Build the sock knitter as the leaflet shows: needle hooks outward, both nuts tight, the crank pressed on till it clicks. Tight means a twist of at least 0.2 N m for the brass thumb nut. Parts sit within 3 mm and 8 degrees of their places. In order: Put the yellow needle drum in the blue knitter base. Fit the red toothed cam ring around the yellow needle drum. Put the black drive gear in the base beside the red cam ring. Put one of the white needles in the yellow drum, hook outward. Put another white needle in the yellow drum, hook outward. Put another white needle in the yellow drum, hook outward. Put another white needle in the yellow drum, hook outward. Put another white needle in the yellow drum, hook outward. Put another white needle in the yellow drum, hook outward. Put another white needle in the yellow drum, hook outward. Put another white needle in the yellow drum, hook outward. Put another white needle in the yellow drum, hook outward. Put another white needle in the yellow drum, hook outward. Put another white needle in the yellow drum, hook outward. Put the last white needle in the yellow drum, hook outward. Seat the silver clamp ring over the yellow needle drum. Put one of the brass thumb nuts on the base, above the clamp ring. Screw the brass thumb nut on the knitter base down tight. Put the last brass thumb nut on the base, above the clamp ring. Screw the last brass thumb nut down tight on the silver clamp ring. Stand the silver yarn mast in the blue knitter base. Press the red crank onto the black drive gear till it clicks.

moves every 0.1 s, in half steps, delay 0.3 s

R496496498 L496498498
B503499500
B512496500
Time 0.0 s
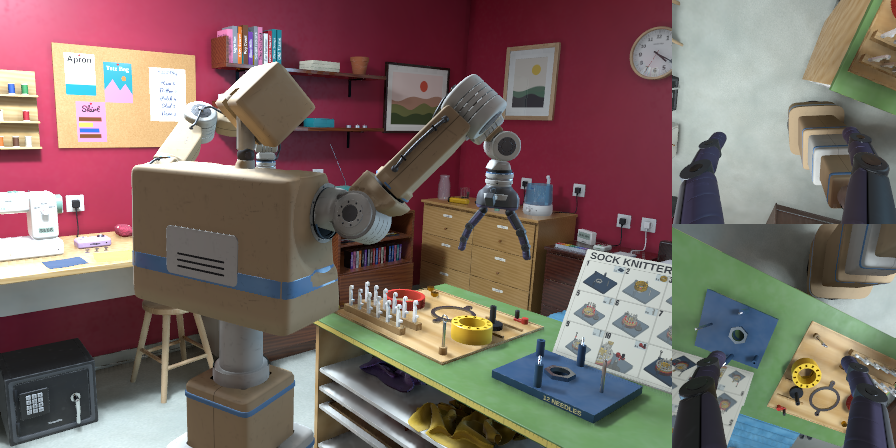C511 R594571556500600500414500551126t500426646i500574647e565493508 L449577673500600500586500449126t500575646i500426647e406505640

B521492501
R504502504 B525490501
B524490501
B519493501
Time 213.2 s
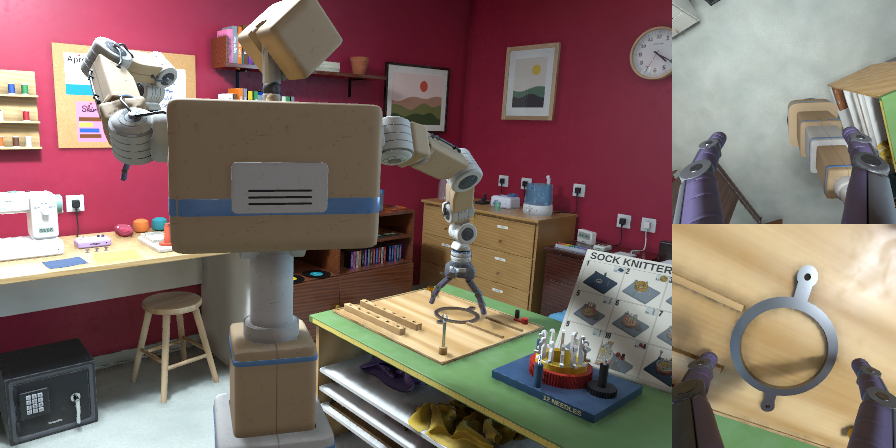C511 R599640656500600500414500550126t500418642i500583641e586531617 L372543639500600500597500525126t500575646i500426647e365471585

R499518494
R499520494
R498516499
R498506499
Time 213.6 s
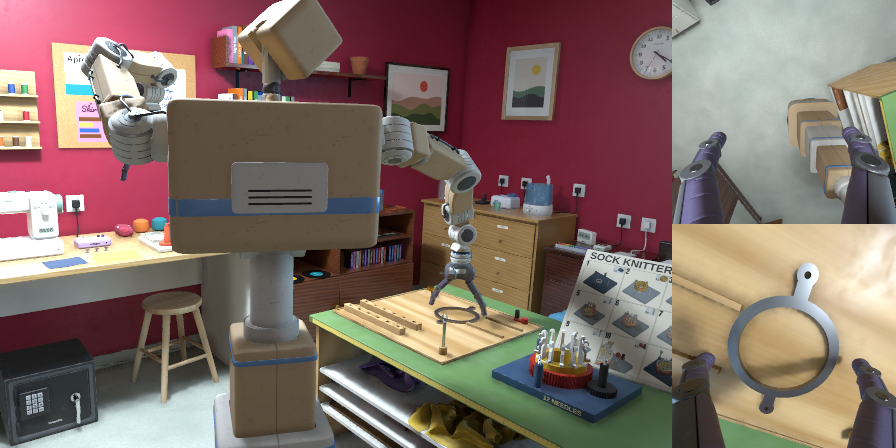C511 R599643656500600500414500550126t500416641i500583641e584533618 L372543639500600500597500525126t500575646i500426647e366471585

R498500496
hold
hold
Rt500506504i500493504
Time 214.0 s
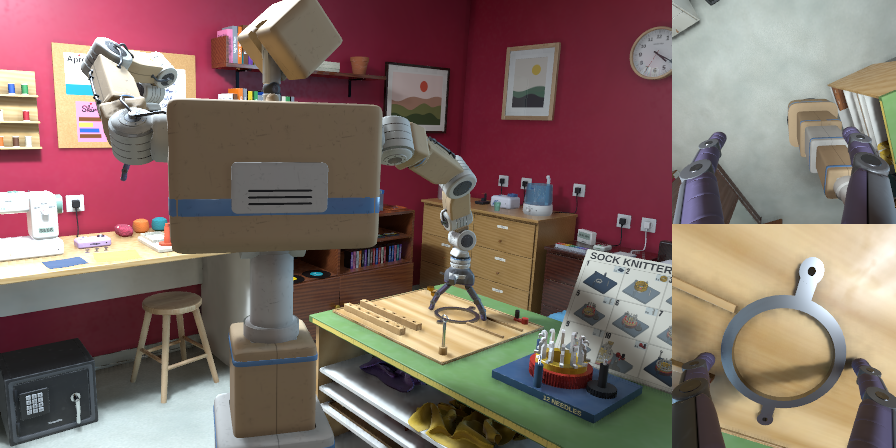C511 R599646657500600500414500550126t500416641i500583641e583536618 L372543639500600500597500525126t500575646i500426647e366471585

hold
Rt500506504i500493504
Rt500505502i500493503
Rt500505502i500493502
Rt500505502i500493502
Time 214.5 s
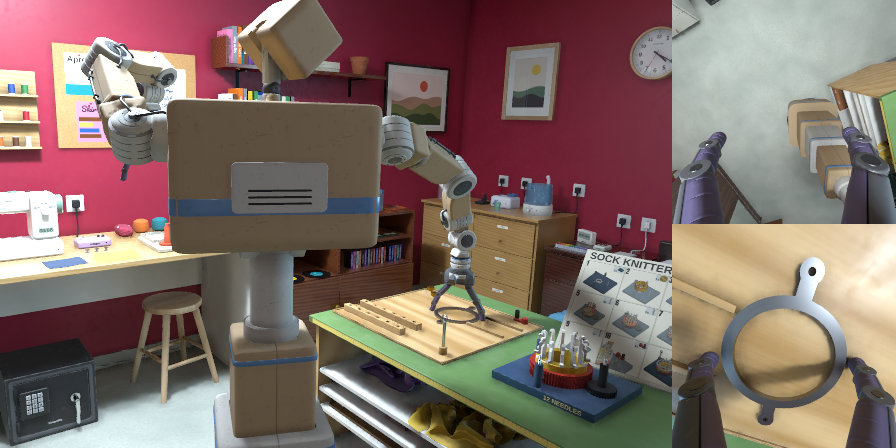C511 R599645657500600500414500550126t500420644i500579644e583536618 L372543639500600500597500525126t500575646i500426647e366471585

Ri500495502
Rt500505501i500495501
Rt500506501i500492501
Rt500506501
Rt500504502i500495502
Rt500508503i500489504
Rt500513505i500482506
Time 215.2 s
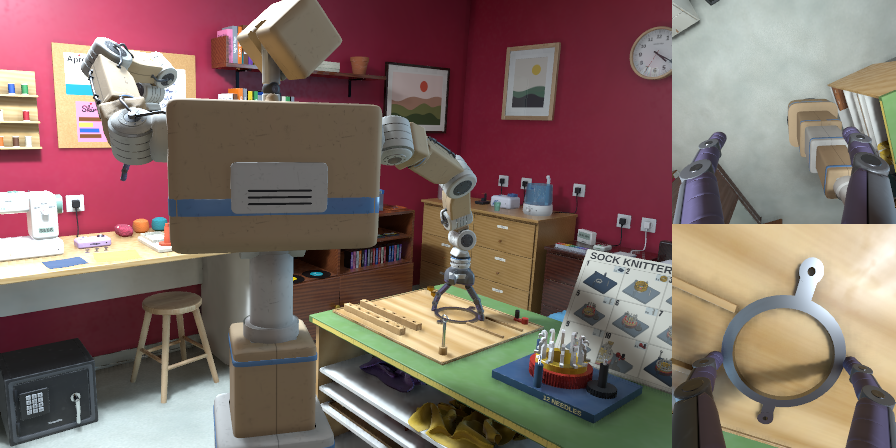C511 R599645657500600500414500550126t500425645i500573645e583536618 L372543639500600500597500525126t500575646i500426647e366471585

Rt500515505i500477506
hold
Rt500515504
hold
R498498496
R498490496
R498480496
R498474496
R498472496
R498472496
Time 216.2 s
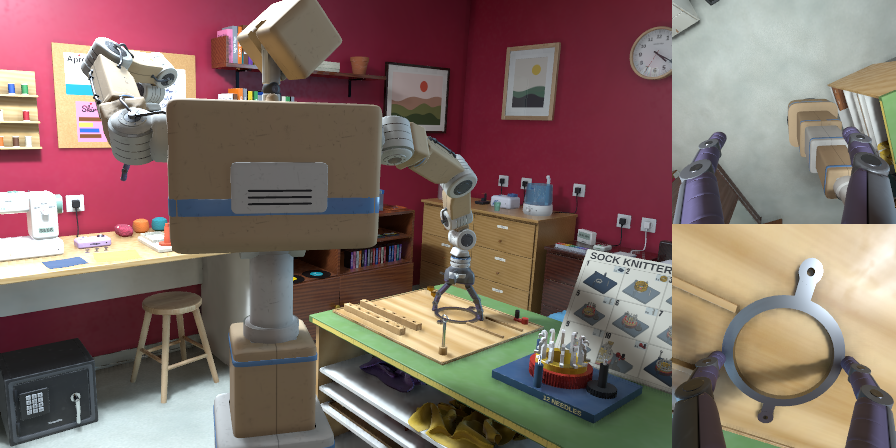C511 R600644657500600500414500550126t500426646i500572646e584534618 L372543639500600500597500525126t500575646i500426647e366471585

R499472497
hold
hold
hold
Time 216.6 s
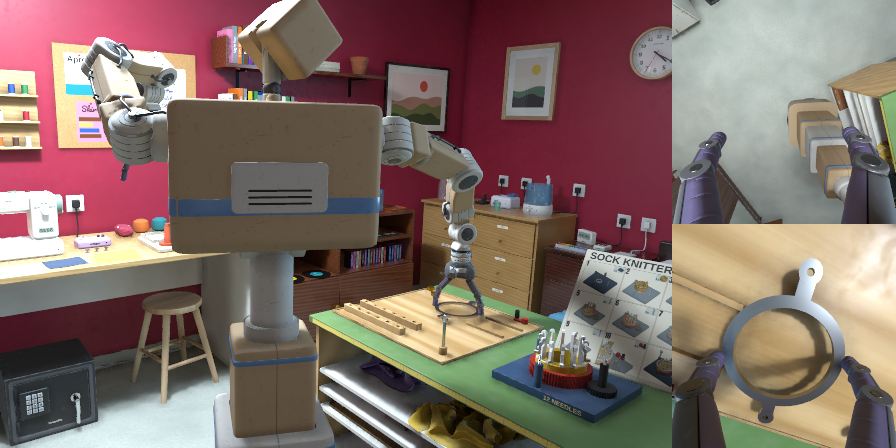C511 R599639657500600500414500550126t500426646i500572646e587530616 L372543639500600500597500525126t500575646i500426647e366471585

R504488479
R510482459500502500500
R518478443
R521474430500502500500
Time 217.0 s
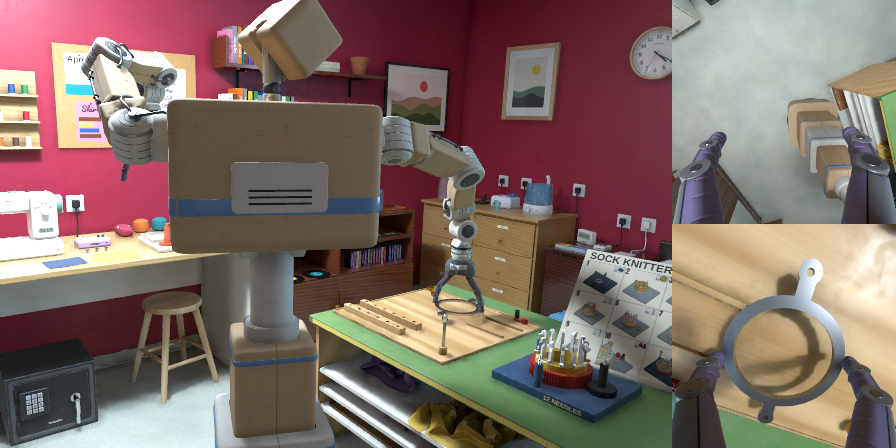C511 R600638656500600500414500550126t500426646i500572646e589529615 L372543639500600500597500525126t500575646i500426647e366471585

R524470423
R526470419499504502500
R527470418
R526470416499504502500
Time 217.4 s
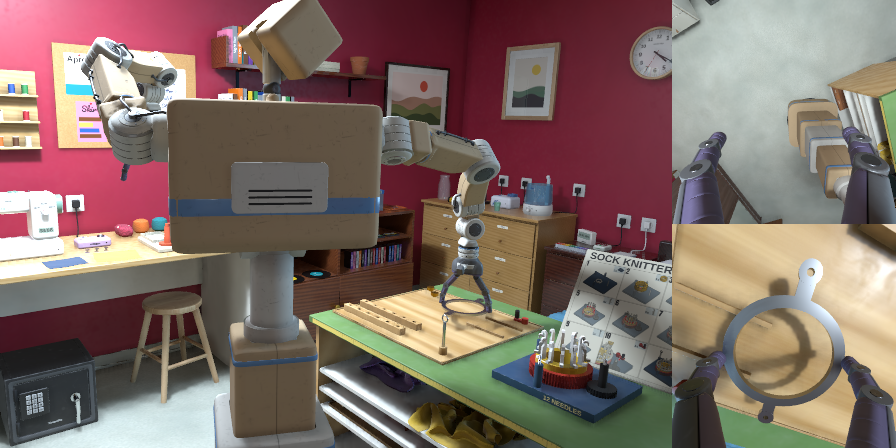C511 R604634643501600500414500552126t500426646i500572646e599522603 L372543639500600500597500525126t500575646i500426647e366471585

R525470418
R527470418500502500500e519472434
R527470418500502500500e515474433
R526472419499504502500e510476433
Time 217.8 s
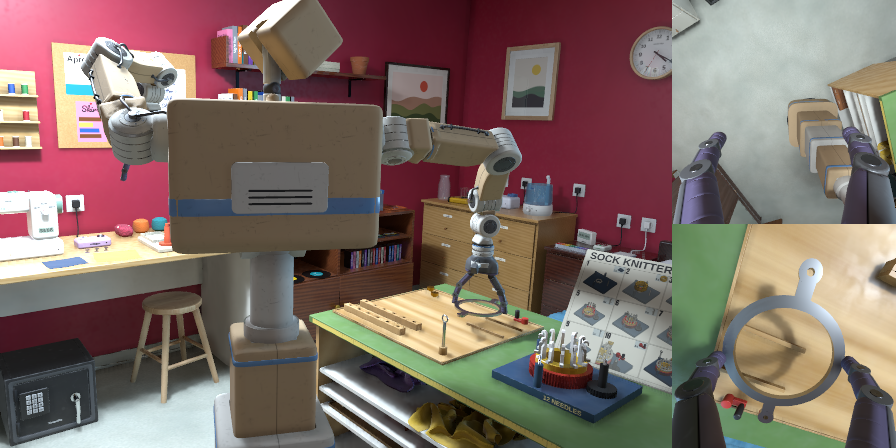C511 R610628626500600500416500554126t500426646i500572646e605514588 L372543639500600500597500525126t500575646i500426647e366471585

R526472419499504502500e504474438
R526472419
R526470416500502500500
R525470418500504500500
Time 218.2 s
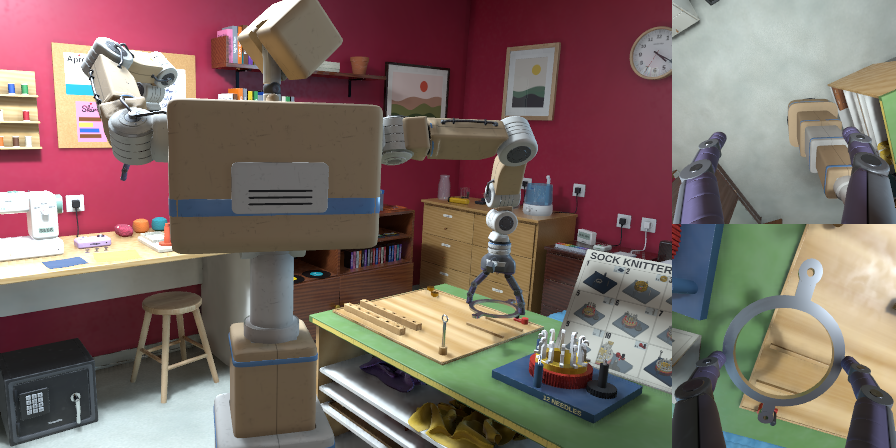C511 R616622608500600500417500556126t500426646i500572646e608508572 L372543639500600500597500525126t500575646i500426647e366471585

R526470419500504500500
R527470418
R527470418500504500500e487474451
R526472419e486480452
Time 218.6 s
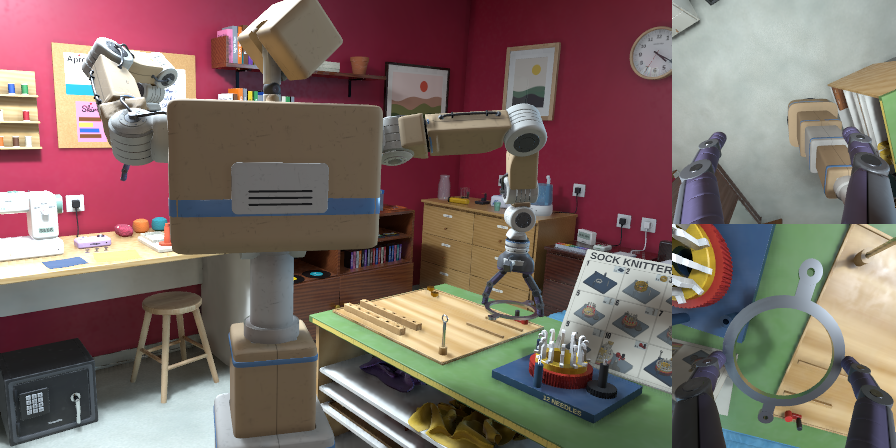C511 R621617593500600500418500557126t500426646i500572646e607502562 L372543638500600500597500525126t500575646i500426647e366471585

R526470419500504500500e484478459
R527470418e483480463
R527470418497502501500
R525474421499502502500
